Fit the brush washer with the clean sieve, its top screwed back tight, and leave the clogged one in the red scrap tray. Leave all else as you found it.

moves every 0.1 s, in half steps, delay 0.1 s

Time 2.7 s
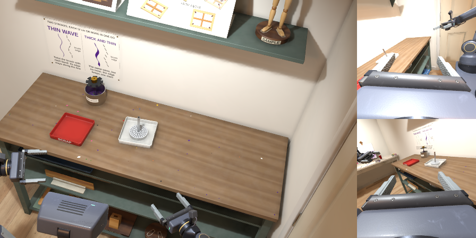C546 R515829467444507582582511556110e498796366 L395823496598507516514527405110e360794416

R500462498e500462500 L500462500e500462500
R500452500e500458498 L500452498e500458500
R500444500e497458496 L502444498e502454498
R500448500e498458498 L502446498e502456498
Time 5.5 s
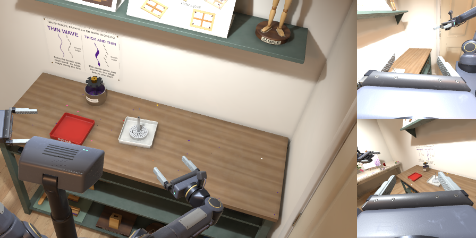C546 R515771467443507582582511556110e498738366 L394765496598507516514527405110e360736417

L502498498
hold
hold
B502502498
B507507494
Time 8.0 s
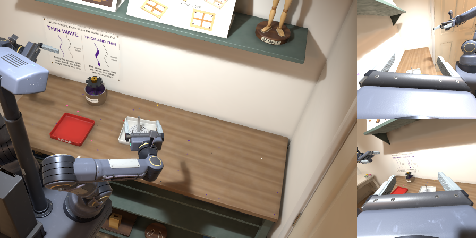C546 R488771514480507598598511519110e433738427 L389765588597507476475527407110e326736528

hold
hold
hold
hold
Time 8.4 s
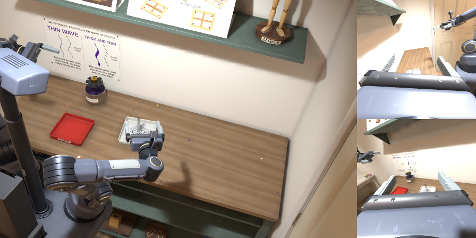C546 R488771514480507598598511519110e434738427 L389765588597507476475527407110e326736528

hold
E509510
E529535
E555565
E573588
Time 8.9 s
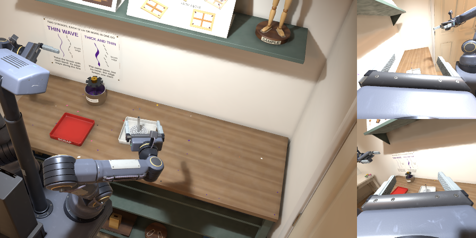C546 R488771514480507598598511519110e434738427 L389765588597507476475527407110e326736528

E574589
E556567
hold
hold
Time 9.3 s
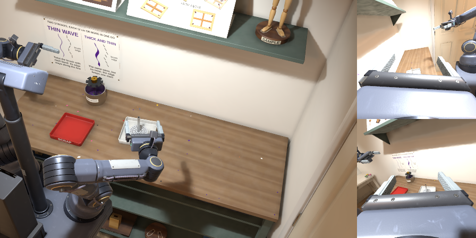C546 R488771514480507598598511519110e434738427 L389765588597507476475527407110e326736528

hold
hold
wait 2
R500500500 L500500500502500500460
R496508509 L504504501512502499460
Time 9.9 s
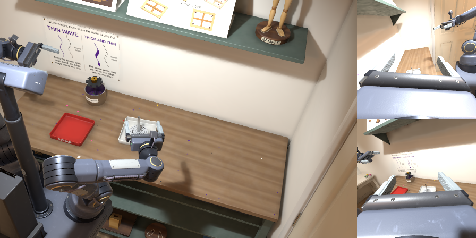C546 R488771514480507598598511519110e434738427 L389765588597507476475527407110e326736528

R488516521498498498500 L509508504526504498460
R479532542 L519516510551508497500
R468546558495496497500 L526524517571510496460
R461556574495494495500 L531530522589514495468
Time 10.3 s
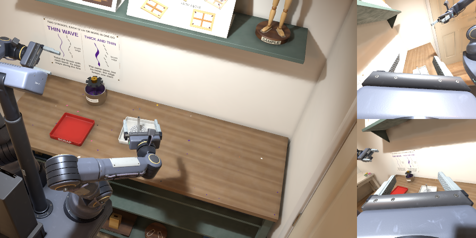C546 R484778523478509597597510521110e438737428 L392769590596513475472557423073e326737531

R458560579495494495500 L534532523595516495500
R457564581493496495500 L536534523600522496500
R459562581493496495500 L533534521598526499500
R457562583493496495500 L534534523598530501500
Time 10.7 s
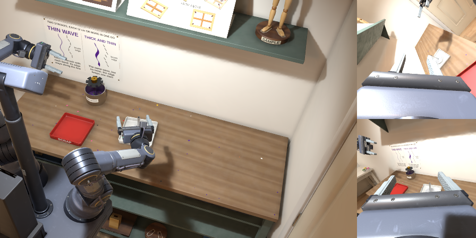C546 R475790540475515596597508524110e453734434 L400776595592528475467593484055e326739537

R457562581495496495500 L534534523597532503500
R456564579495494495500 L532534524595538503500
R457564581493494495500 L532534524594544506500
R457562583493496495500 L531534522590548507500
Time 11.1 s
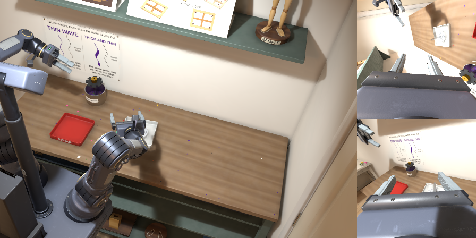C546 R467802555472519594596506527110e468733446 L406783600586545476470583547055e327741541

R457562581495496495500 L529532520586550508500
R457562581495494495500 L527530521582554508500
R459562581495494495500 L528530523578558511500
R457562583493496495500 L530532522575564514500
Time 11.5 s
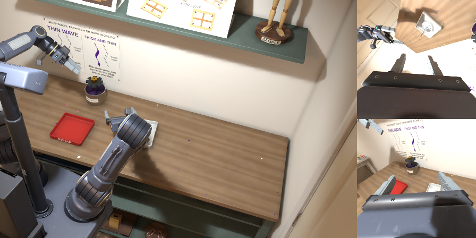C546 R457817575468525591595504532110e486738478 L413791605572566480499530595055e332744550

R457562583493496495500 L528534523573568514500
R457562583495496495500 L527534521569574515500
R459560581495496495500 L528532523565576516500
R459560581495496495500 L528530523560580519500
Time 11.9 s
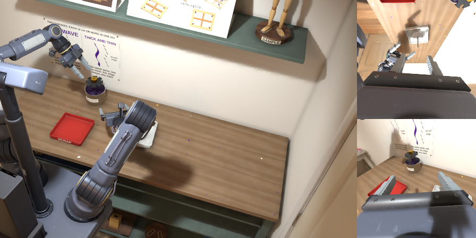C546 R447831593466531589594503535110e487747502 L419798611554583484549485586055e339748558

R460560579495496495500 L525530521554582521500
R462556576495496497500 L525530521548584522500
R463554574495496497500 L526530523544588525500
R465552571497496497500 L526530523537590527500
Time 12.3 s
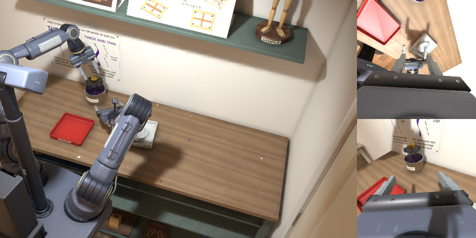C546 R439844609464535586593502538110e482758520 L424805616531594489591474533055e351753566

R466550569497498497500 L525530521531592528500
R466550569497498497500 L523526521525586527500
R466548567497496497500 L518522518520578526500
R469546562497498497500 L513516513515558519500
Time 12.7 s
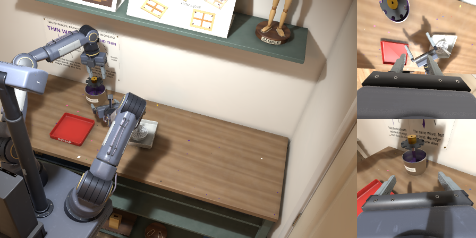C546 R432854623463538585592500540110e477767529 L429810621509599495596490474055e364759571

R471538556498498498500 L510510508511536512500
R477530542498498498500 L505504503506518507500
R489518525e498534517
R496506511
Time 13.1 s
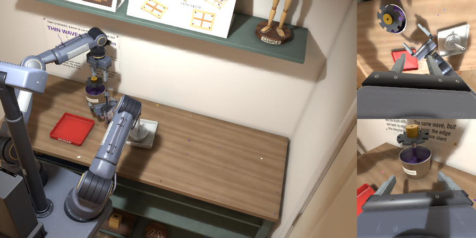C546 R426862634462540583591500541110e472779538 L431812623499600499588500452055e372762572

R500500502 L499496496
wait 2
R500498498
hold
R499496496 L499498496
L499498494
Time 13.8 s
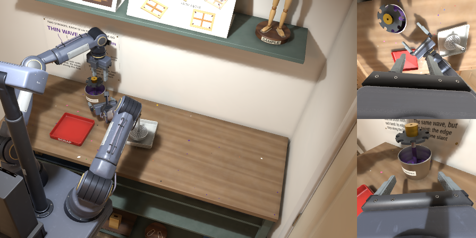C546 R426862634462540583591500541110e472780539 L431812622500600500588500452055e372762572

hold
hold
hold
R497500505
R492504512
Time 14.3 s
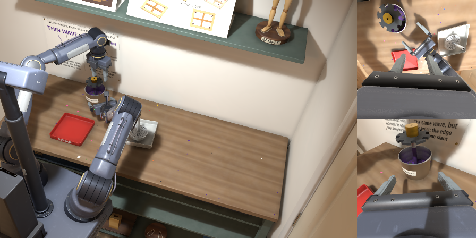C546 R426862634462540583591500541110e472779539 L431812622500600500588500452055e371762572

R485510524
R479516533
R477518542
R479516542
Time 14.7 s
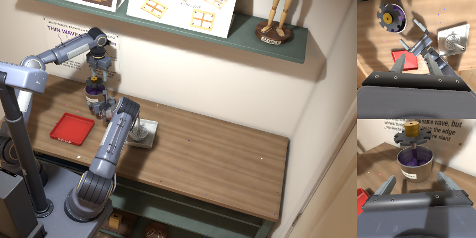C546 R423865640462540583591500541110e469786542 L431812622500600500588500452055e371762572

R480514539
R481510535
R484508530
R486504528
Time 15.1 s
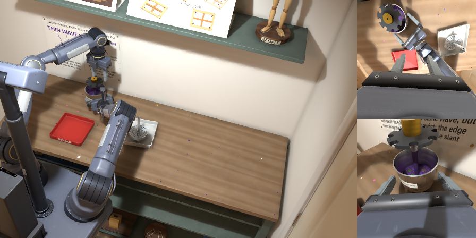C546 R419868648462540583591500541110e466793545 L431812622500600500588500452055e371762572

R487502525
R489500523
R493500514
R495500507
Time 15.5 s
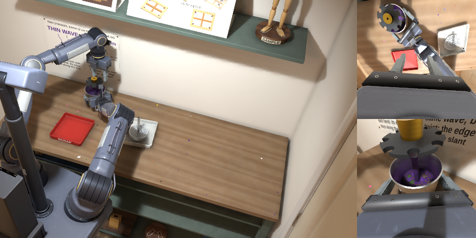C546 R416869655462540583591500541110e464800547 L431812622500600500588500452055e371762572

hold
R500496498
hold
R499498496500500500460
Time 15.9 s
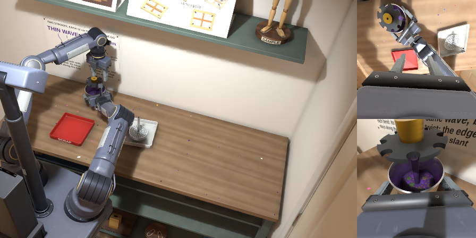C546 R416869656462540583591500541110e464801547 L431812622500600499588500452055e371762572

R499498496500500500460
R499498496500500500460
R499498496500500500460
R499498496500500500490
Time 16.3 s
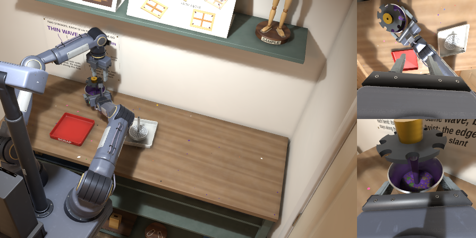C546 R416869656462541583591500541108e464801547 L431812622500600499588500452055e371762572

R499498496500500500490
R499498496500500500490
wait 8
R499494494
R502488489
R507482478500498500500 L500502498
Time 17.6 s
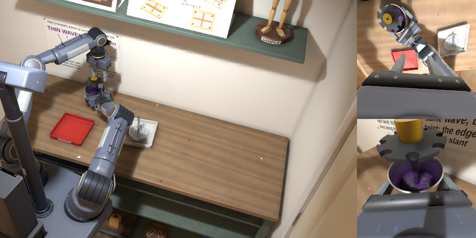C546 R416869655463540583591500541108e464801547 L431812622500600499588500452055e371762572

R517476465 L500506500
R528480451502498500500 L500516502
R534484439502496500500 L501524506
R538488432502496502500e554466476 L500530508
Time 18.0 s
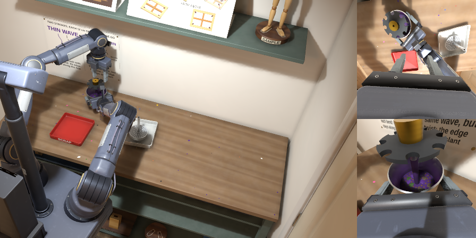C546 R421867645461541582590500543108e469790543 L431815623500600499588500452055e371763573

R537490434502496502500 L500534510
R535496437500496500500 L501536512
R529500446500496500500 L500534510
R518504463 L500530508
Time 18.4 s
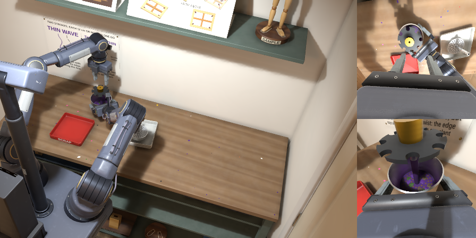C546 R428867633459542581589500545108e478784538 L431823626500600499588500452055e372766575

R511508475502498502500 L499528506
R506504488 L499518506
R503502493 L499510504
L500504500
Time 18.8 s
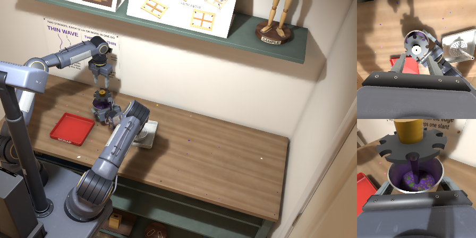C546 R430869630458541581589500546108e480785538 L431827628500600499588500452055e372768576

hold
R500496498
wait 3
L499504496502504500495
L499510496502510500500
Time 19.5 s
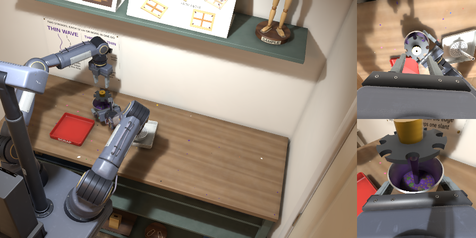C546 R430869630458541581589500546108e480785538 L431828628500600500588500452055e372768576

L499518496500520500500e493514508
L499528494500526500500e493518514
L499534494500526500500
L499534496500524500500
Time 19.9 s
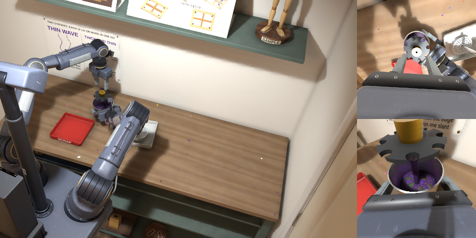C546 R430869630458541581589500546108e480785538 L431832628500600500581500441050e370770577

L499534496500518500500
L499532496500510500500
L499528496
L499524496
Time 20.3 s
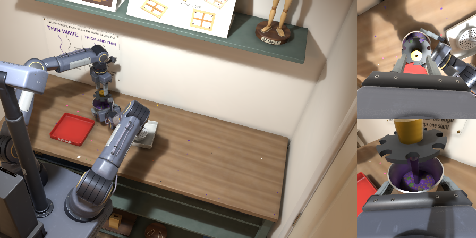C546 R430869630458541581589500546108e480785538 L431839627500600500573500431050e369772579

L500518498
L500512498
hold
hold
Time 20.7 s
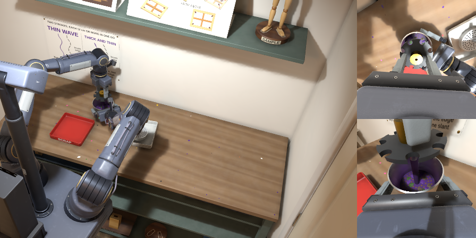C546 R430869630458541581589500546108e480785538 L431844627500600500573500431050e369773580

L500498498500500500460
L500498498500500500460
L500498498500500500460
L500498498500500500460
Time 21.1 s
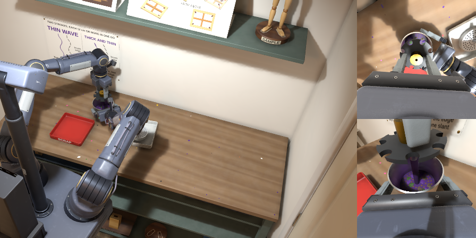C546 R430869630458541581589500546108e480785538 L431844627500600500573500431034e369774580

L500498498502500500490
L500498498502500500490
L500498498500500500490
hold
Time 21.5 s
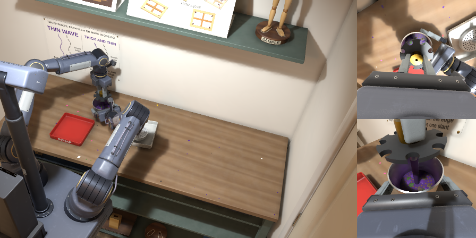C546 R430869630458541581589500546108e480785538 L431844627500600500573500431031e369774580

hold
hold
hold
L499498496500456500500
L499498496500412500500
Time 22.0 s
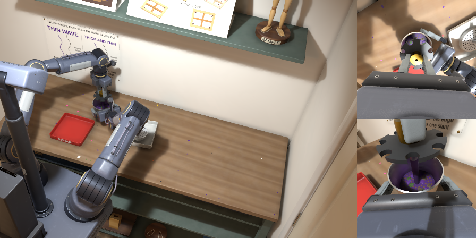C546 R430869630458541581589500546108e480785538 L431844627500600500574500433031e369774580

L500498498500390500500
L500498498500390500500
L500498498500390500500
L500498498500390500500
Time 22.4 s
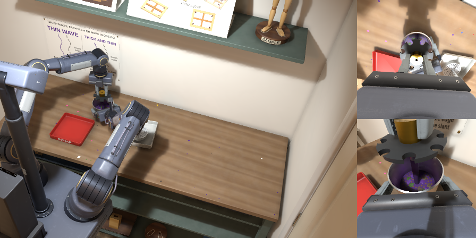C546 R430869630458541581589500546108e480785538 L431844627500600500599500514031e372770578

L500498498500388500500
L500498498500390500500
L499498496500392500500
L497498497500392500500
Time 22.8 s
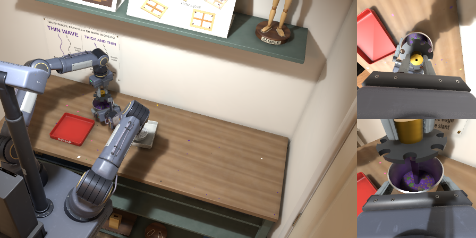C546 R430869630458541581589500546108e480785538 L431844627500600500558500581031e374768575

L497498497500390500500e511496493
L497498497500390500500
L497498497500390500500
L497498497500390500500
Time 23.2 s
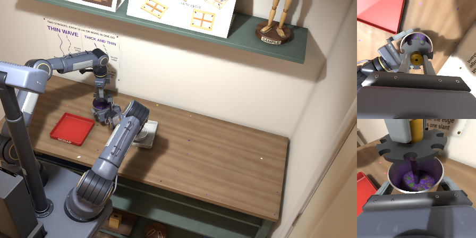C546 R430869630458541581589499546108e480785538 L431844627500600500482500598031e377766573

L499498496498390500500
L499498496498390500500
L499498494500390500500
L499498494500390500500
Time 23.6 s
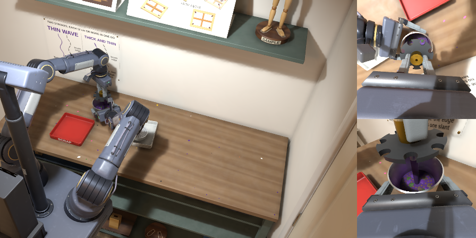C546 R430869630458540581589499546108e480785538 L431844628500600500417500555031e380764571

L499498494498392500500
L499498494498390500500
L499498494500392500500
L499498494500390500500
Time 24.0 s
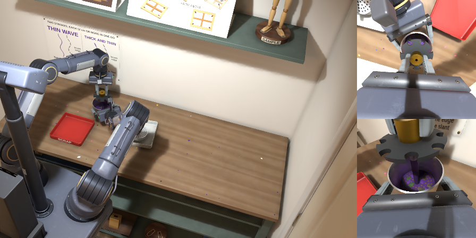C546 R430869630458540581589500546108e480785538 L431844628500600500402500479031e384762568

L501498494500392500500
L501498494500390500500
L501498494500388500500
L501498496500390498500
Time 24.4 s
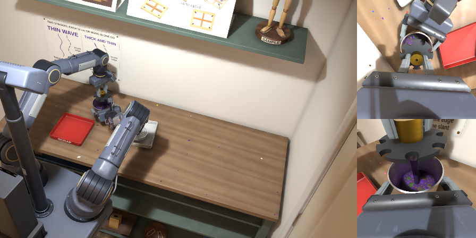C546 R430869630458540581589500546108e480785538 L431844628500600500447500415031e388762565

L501498496500390498500
L501498496500394500500e515504495
L501496496500392500500
L501498496500392500500
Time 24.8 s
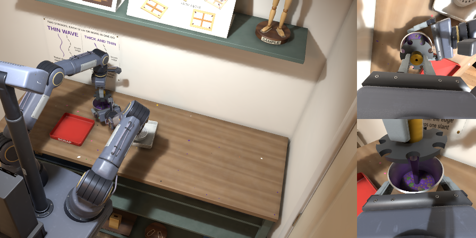C546 R430869630458541581589500546108e480785538 L431844627500600500523500403031e392762563

L501496496500388500500
L499496496500396500500
L499496496500436500500
L500496498500474500500
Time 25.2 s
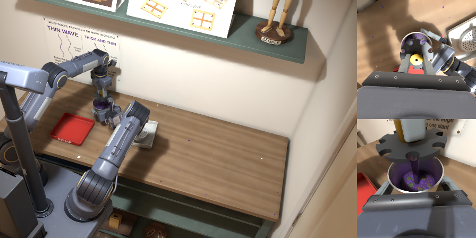C546 R430869630458541581589500546108e480785538 L431844627500600500579500439031e395762561

hold
hold
L499498496502502500511
hold
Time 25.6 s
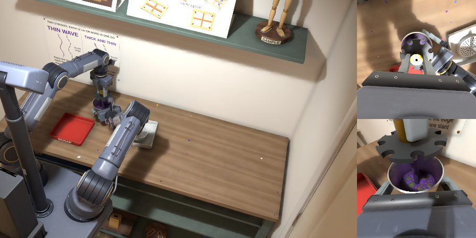C546 R430869630458541581589500546108e480785538 L431844627500600500580500440031e396762561

hold
hold
hold
hold
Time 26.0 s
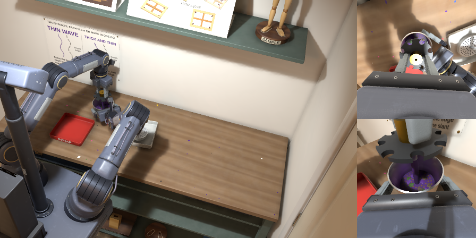C546 R430869630458541581589500546108e480785538 L431843627500600500580500440042e395761560

L498498498500506500500
L498498498500542500500
L500498498500584500500
L500498498500606500500
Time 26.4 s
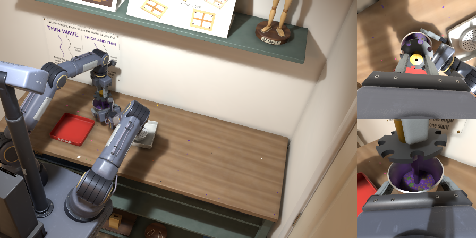C546 R430869630458541581589500546108e480785538 L431843627500600500558500419042e394761561

L500498498500608500500
L500498498500608500500
L500498498500610500500
L500498498500610500500
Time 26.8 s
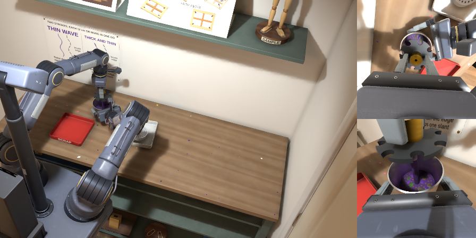C546 R430869630458541581589500546108e480785538 L431843627500600500484500401042e390761564

L498498498500610500500
L499498496500610500500
L499498496500610500500
L500500498500610500500
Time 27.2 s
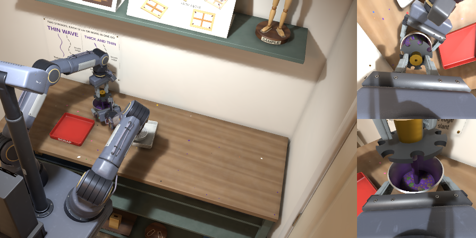C546 R430869630458541581589500546108e480785538 L431843627500600500418500443042e386762567

L498500498500610500500
L500498498500610500500
L500498498502610502500
L500498498502608500500
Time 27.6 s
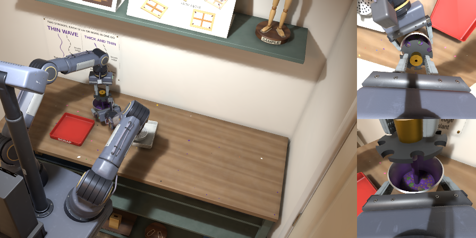C546 R430869630458541581589500546108e480785538 L431843627500600500402500518042e382763569

L499498496500608500500
L499498496500610500500
L500498498500608502500
L500498498500610502500
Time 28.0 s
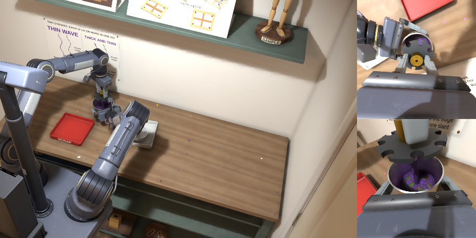C546 R430869630458541581589500546108e480785538 L431843627500600500436500577042e379764571

L500498498500610500500
L500498498500608500500
L500500498500610500500
L501500496500610500500e485518516
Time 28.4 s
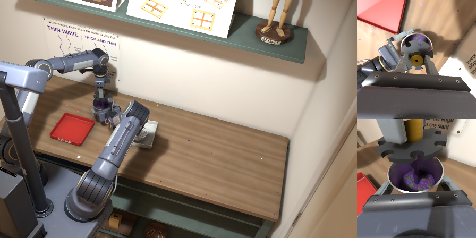C546 R430869630458541581589500546108e480785538 L431843627500600500520500598042e376767574

L499498496500610500500
L500498498502610500500
L500498498502606500500
L500498498500608500500
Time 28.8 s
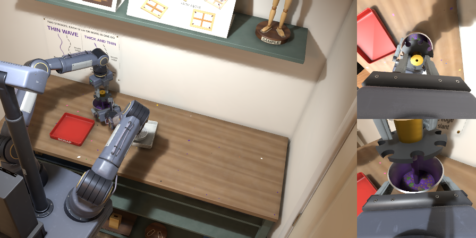C546 R430869630458541581589500546108e480785538 L431843627500600500584500555042e373769576

L500498498500610500500
L500498498500610500500
L499498496500610500500
L500500498500606500500
